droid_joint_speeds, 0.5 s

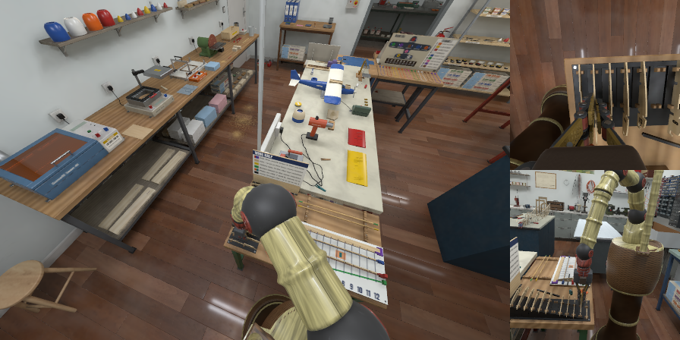R joints -64 30 41 88 0 20 -42, 262 477 60, 0 0 -100, 96 27 0, 2. Torso joints 415. Base. Camera 37 244 1040, 51 36 -78, 58 -82 0

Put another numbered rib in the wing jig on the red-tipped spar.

[0.13, -0.19, 0.00, 0.16, 0.03, 0.04, 0.18, 1.00, 0.000, 0.000, 0.000, 0.000]
